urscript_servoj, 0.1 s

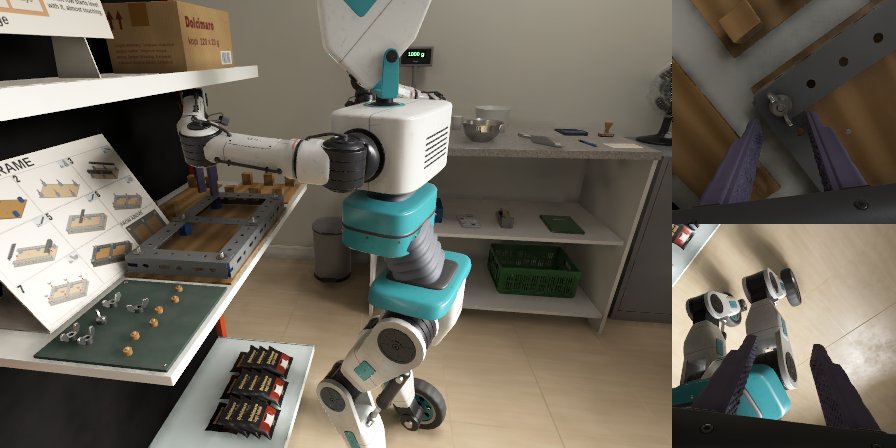R joints 100 81 -73 131 -52 110 -91, 231 -294 107, -26 14 -96, -49 -87 0, 56. L joints 94 18 -80 61 88 -102 -51, 577 134 64, 0 0 -100, -100 8 0, 46. Torso joints 316. Base. Camera -322 892 435, 47 -79 -40, -86 -51 -1
servoj([1.7480, 1.4188, -1.2791, 2.2868, -0.9156, 1.9251, -1.5935]) # right
rq_move(143) # right
servoj([1.6452, 0.3200, -1.3908, 1.0685, 1.5386, -1.7829, -0.8978]) # left
rq_move(162) # left
set_torso([0.316])
set_base([0.000, 0.000, 0.0000])

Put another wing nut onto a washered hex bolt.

servoj([1.7478, 1.4186, -1.2792, 2.2878, -0.9159, 1.9244, -1.5925]) # right
servoj([1.6467, 0.4070, -1.3900, 1.1276, 1.5475, -1.7911, -0.9200]) # left
